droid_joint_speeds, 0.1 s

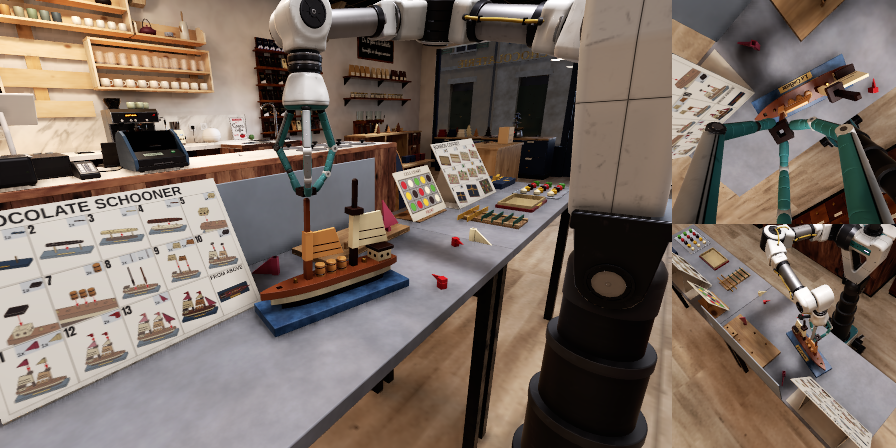R joints 107 12 -102 88 -74 80 56, 468 108 259, 1 3 -100, -95 -32 -2, 27, tips 0 -21 199, 13 8 197, -20 12 199. Torso joints 384. Base. Camera -13 535 386, 66 -69 -30, -73 -68 -3

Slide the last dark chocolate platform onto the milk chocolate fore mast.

[-0.02, 0.01, -0.01, -0.01, -0.02, -0.01, -0.01, 0.93, 0.000, 0.000, 0.000, 0.000, 0.000, 0.000, 0.000, 0.000, 0.000, 0.000, 0.000, 0.000, 0.00]
